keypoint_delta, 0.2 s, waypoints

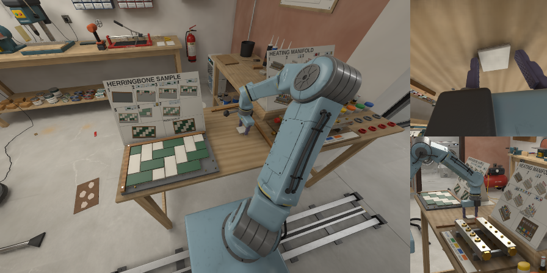R 201 516 565, 1 100 0, 26 0 -96, 58. Base. Head -15 47. Camera 534, 0 73 68, 100 0 0

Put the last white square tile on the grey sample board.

R500500500505500484495500516 B500500500
